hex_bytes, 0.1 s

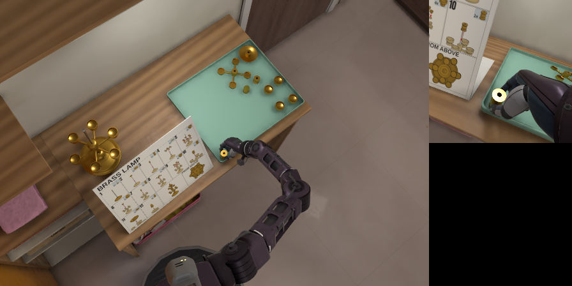R 142 1651 496, -35 90 -24, -57 0 82, 11, tips 13 22 104, 13 54 105, 5 37 54, -8 34 49, -18 33 44. Base. Camera 1688, 6 95 31, 100 -6 0

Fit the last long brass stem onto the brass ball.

8088027F1800800800FFF800800800800800800800800800800800800800800800800800800
